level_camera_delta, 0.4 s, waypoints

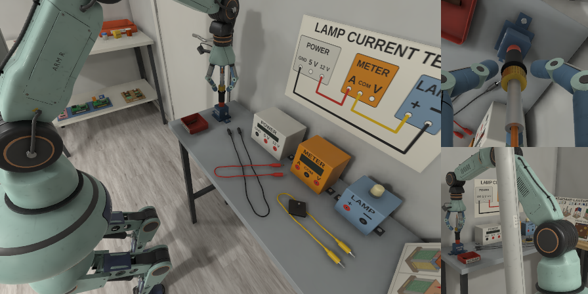R 10 378 748, 0 100 0, 88 -1 48, 39, tips 0 -28 147, 24 14 147, -24 14 147. Base. Camera 1317, 1 68 73, 100 -1 0

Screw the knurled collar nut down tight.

R500500500499396500499t500500500i500500500m500500500
